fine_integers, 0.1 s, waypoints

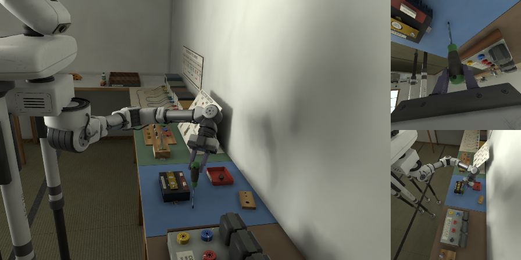R 662 34 180, -34 -58 -74, 86 -51 1, 33. Base. Camera 491 -907 709, 16 92 -37, 99 -14 7
66185,3425,18004,22947,13043,-8734,3297,0,0,0

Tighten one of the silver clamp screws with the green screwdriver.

66153,3431,18005,22960,13055,-8712,2943,-45,0,0
